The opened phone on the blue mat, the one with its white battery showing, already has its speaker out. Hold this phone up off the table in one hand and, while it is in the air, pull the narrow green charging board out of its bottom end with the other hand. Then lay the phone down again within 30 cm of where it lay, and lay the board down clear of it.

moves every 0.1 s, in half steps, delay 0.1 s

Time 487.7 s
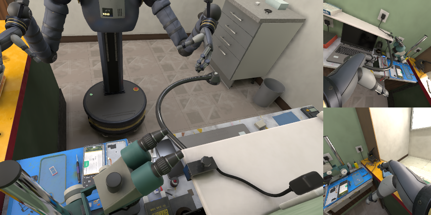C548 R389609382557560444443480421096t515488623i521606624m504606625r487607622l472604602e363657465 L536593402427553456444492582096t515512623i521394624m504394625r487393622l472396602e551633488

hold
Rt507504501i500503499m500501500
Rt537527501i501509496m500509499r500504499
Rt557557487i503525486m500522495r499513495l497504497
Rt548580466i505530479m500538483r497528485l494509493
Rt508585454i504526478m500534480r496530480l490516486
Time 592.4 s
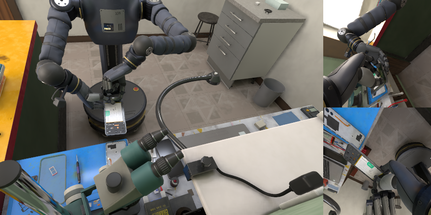C548 R469634373596514526485599500003t520555618i522571629m505575626r491578616l470564611e388643418 L469632377504591460596508528020t515477626i521427626m506457574r490460566l479461560e543608457

hold
hold
L499494501
L499490504
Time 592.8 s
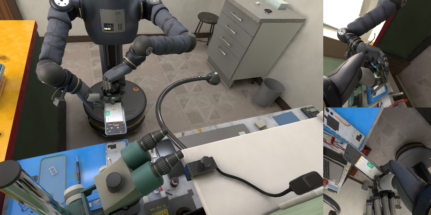C548 R469634373596514526485599500003t520555618i522571629m505575626r491578616l470564611e388643418 L469632377504591460596508528020t517477626i521427626m506457574r490460566l479461560e543608457

L499488504
L500490503
L500494503
hold
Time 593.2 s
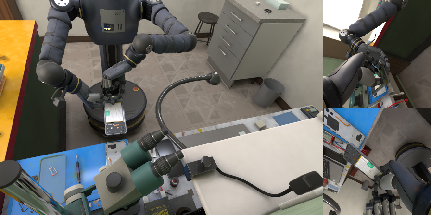C548 R469634373596514526485599500003t520555618i522571629m505575626r491578616l470564611e388643418 L469629378504591460596508528020t517477626i521427626m506457574r490460566l479461560e543607457

hold
hold
hold
L513492513499500499500
R499500499 L531486526496498499500
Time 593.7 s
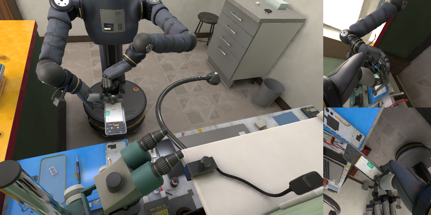C548 R469634373596514526485599500003t520555618i522571629m505575626r491578616l470564611e388643418 L470629379504591459596508528020t517477626i521427626m506457574r490460566l479461560e544607458

R492504491499500499500 L558496530489496497500
R483512480496500499500 L579516529483496494500e566516558
R473522465493502499500 L589532522482496493500e568518565
R465528456492502497500 L588540517482496493500
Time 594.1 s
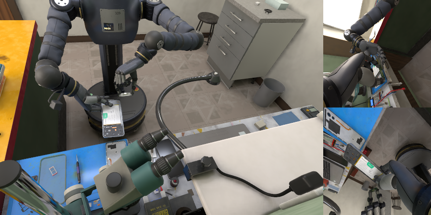C548 R466637369596514525486599497003t520555618i522571629m505575626r491578616l470564611e386643418 L485631385509586450595508530020t517477626i521427626m506457574r490460566l479461560e557609469

R459530450490502496500 L588544515480496494500
R458530449490502496500 L588542515480494494500
R461532452490502496500 L588542515482494493500
R462532450490502496500 L589540513482496493500
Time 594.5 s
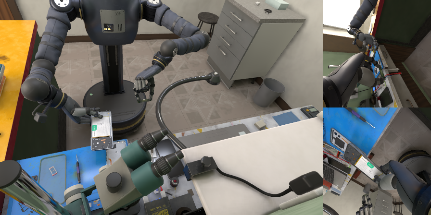C548 R457643358596512524490599491003t520555618i522571629m505575626r491578616l470564611e383643417 L504640387515577438594508532020t517477626i521427626m506457574r490460566l479461560e568616485

R468538453492500497500 L590538509482496493500
R475542457493500499500 L590534506483496494500e528508568
R487542470496502499500 L592528499487496496500e521502555
R499540482 L595522493492498497500e514500540
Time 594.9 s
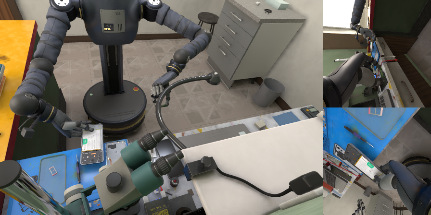C548 R452652349597511523492599487003t520555618i522571629m505575626r491578616l470564611e383640416 L524647388520569430594508534020t517477626i521427626m506457574r490460566l479461560e573618499

R504532490 L596518489496498499500e510502530
R503520494 L596516486496498499500e506504523
R500512497 L596514486
R500508500 L595514488496500499500
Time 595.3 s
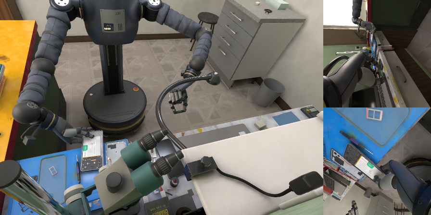C548 R452658347597511522492599487003t520555618i522571629m505575626r491578616l470564611e384641417 L545651386521566428593508535020t517477626i521427626m506457574r490460566l479461560e575619504

R500506500 L582514489494500497500
R500504500 L568512492
L551508492499498499500
L537504495499498499500
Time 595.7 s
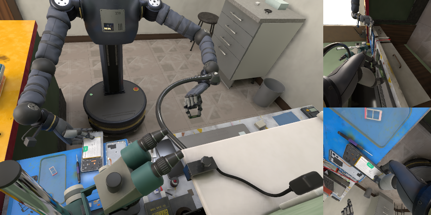C548 R453659347597511522491599487003t520555618i522571629m505575626r491578616l470564611e384641417 L560653384522564426593508535020t517477626i521427626m506457574r490460566l479461560e574623504

L518502499
L506500500
hold
hold
hold
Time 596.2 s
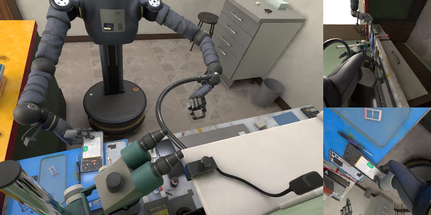C548 R452659347597511522491599487003t520555618i522571629m505575626r491578616l470564611e384641417 L563653383523564426593508535020t517477626i521427626m506457574r490460566l479461560e574623504

Rt497507496i500502500m499509499r496503505l502508498
Rt491471506i500521499m499512500r496506504l503521499
Rt489458507i499518499r497507504l504517499
Rt492456504i499516497r499505502l502511499
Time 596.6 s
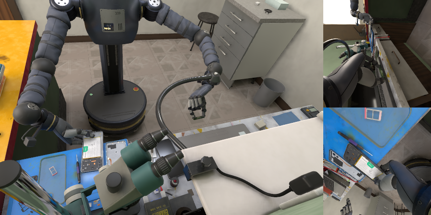C548 R452658347597511522492599486039t512532624i521587628m504586626r488584621l473582611e384641417 L563653383523564426593508535020t517477626i521427626m506457574r490460566l479461560e574623504

Rt497484501i500504498m500501500r500503501l500507498
Rt500506500i500498499l499506499
Rt501513500i500496499
Rt501510499
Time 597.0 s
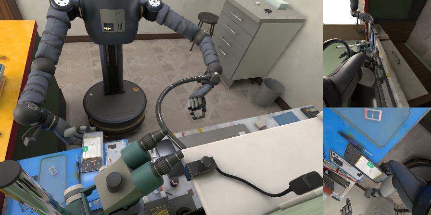C548 R452658347597511522491599486051t510522624i521588626m504587626r488587622l472590609e384641417 L563653383523564426593508535020t517477626i521427626m506457574r490460566l479461560e574623504

hold
L500500500
Rt500501500
hold
R500500503
R500500508500504503500
R499498516501510507500
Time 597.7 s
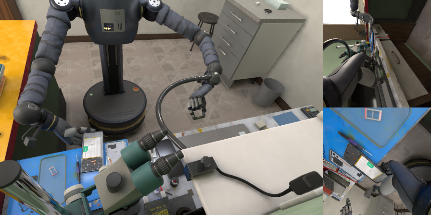C548 R453659348597512522491599487045t510527624i521587626m504587626r488587622l472590609e384642417 L563653383523564426593508535020t517477626i521427626m506457574r490460566l479461560e574623504

R498498527504518510500
R498498535507522513500
R500494537507524513500
R501490533506524514500
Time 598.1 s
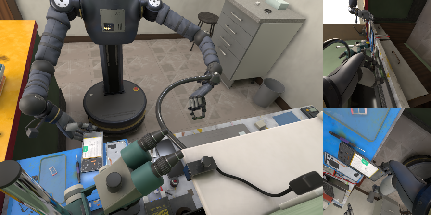C548 R452658353598519509481598492045t510527624i521587626m504587626r488587622l472590609e378649422 L563653383523564426593508535020t517477626i521427626m506457574r490460566l479461560e574623504

R504490530506524514500
R504490527507524513500
R500482523507522513500
R500476514506518511500
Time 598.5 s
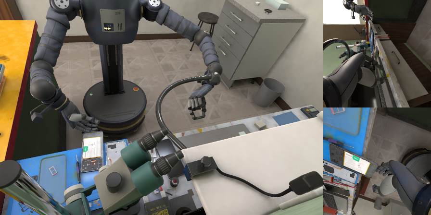C548 R453657359595529492471596500045t510527624i521587626m504587626r488587622l472590609e376651425 L563653383523564426593508535020t517477626i521427626m506457574r490460566l479461560e574623504

R501476501504512507500
R504482487503506503500
R506490480 L503502494
R506496477 L507504490501502501500
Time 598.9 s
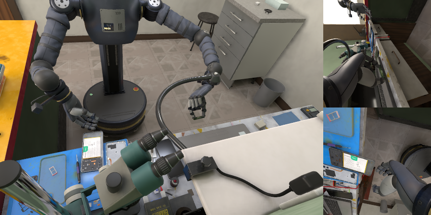C548 R453652358593534485466594505045t510527624i521587626m504587626r488587622l472590609e378648422 L563653383523564426593508535020t517477626i521427626m506457574r490460566l479461560e573623503

R506500472 L511506483504502501500
R507498465 L513508479504502501500
R509498463i501499500 L513510476506502503500
R509498463i501498500 L516510476506500503500
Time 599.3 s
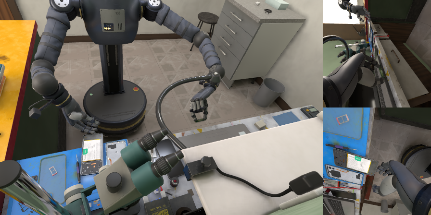C548 R454652351593534486467594505045t510527624i521587625m504587626r488587622l472590609e382644419 L565655380521566428594508534020t517477626i521427626m506457574r490460566l479461560e571624498

R507498468 L516510476506500500500
R506498472i501498500 L513514479506500500500
R504500479 L510514484504500501500
R503500486i501500500 L510512487
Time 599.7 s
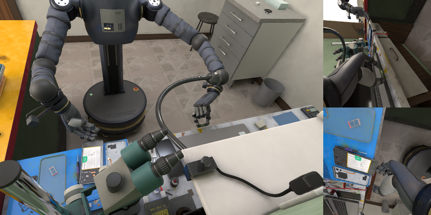C548 R456652345593534486467594505044t510527624i521586625m504587626r488587622l472590609e385640416 L568658375520569431594508534020t517477626i521427626m506457574r490460566l479461560e568625491

R499498501i500502500 L507510490
R496496516i499503499 L504508493501500501500
R490492530i499502500
R489488537
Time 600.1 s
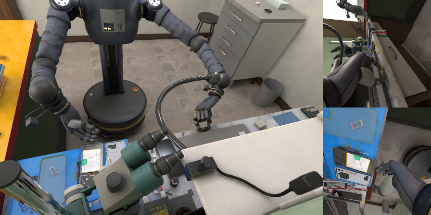C548 R456651346593534486467594505045t510527624i521587625m504587626r488587622l472590609e384642417 L570660373519570431594509534020t517477626i521427626m506457574r490460566l479461560e567625488

R493490524i500499500
Ri500499500
R500500500
hold
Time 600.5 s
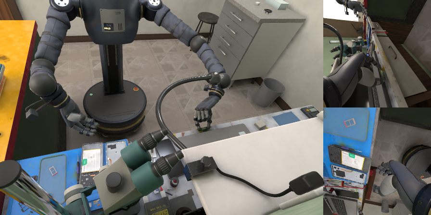C548 R454650350593534486467594505045t510527624i521587625m504587626r488587622l472590609e382643418 L570660373519570431594508534020t517477626i521427626m506457574r490460566l479461560e567625488

R499498501
R496490510500504503500 L499502499501502499500
R491478520501508507500e484496499 L500506497503502500500
R486466531503512508500 L500506497504502501500e497492489
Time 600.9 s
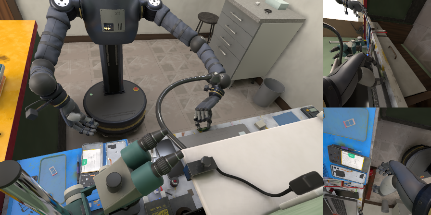C548 R454648351592535484465594506045t510527624i521587625m504587626r488587622l472590609e381643418 L570661373519571432594508534020t517477626i521427626m506457574r490460566l479461560e566625487

R480456540503516511500 L501504499504500501500
R479452544504516513500 L501502499504500501500
R480452542504516513500 L500504500
R483458537504514510500 L500506500503502500500
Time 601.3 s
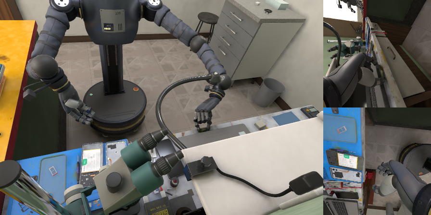C548 R449640359586543475458590513045t510527624i521587625m504587626r488587622l472590609e378641418 L570662373517573434594508533020t517477626i521427626m506457574r490460566l479461560e566624486

R486466531503512508500 L500504500
R489474523501508507500e496484493
R493480516503506506500e490482493
R497490508
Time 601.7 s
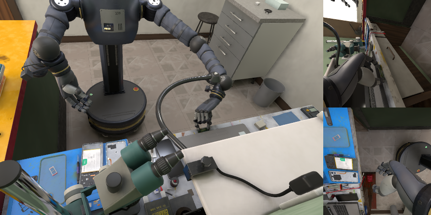C548 R446633365581549468454587517045t510527624i521587625m504587626r488587622l472590609e376638416 L570662373517573434594508533020t516477626i521427626m506457574r490460566l479461560e565624485

L500502500
R500500500500500500500
hold
Lt497509499i500492500
Lt497524497i500477499
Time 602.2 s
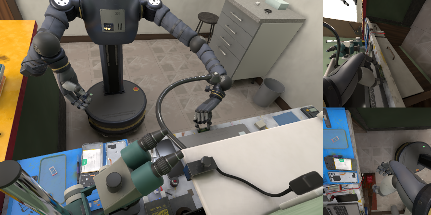C548 R446632366580550468454587519045t510527624i521587625m504587626r488587622l472590609e376638416 L570662373517573434594507533020t516477626i521427626m506457574r490460566l479461560e565624485

Lt498526497i500474498
Lt500516498i500490499
R500500500 Lt501500500i500503500
Lt501492501
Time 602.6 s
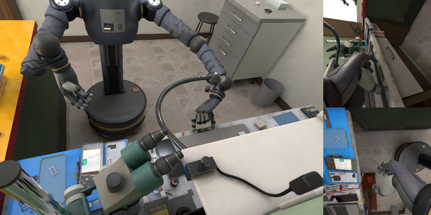C548 R446632366580550468454587519045t510527624i521587625m504587626r488587622l472590609e376638416 L570663373517573434594508533055t514501624i521406625m506457574r490460566l479461560e565624485

Lt501490501
hold
Lt500496500i500501500
Lt501495500
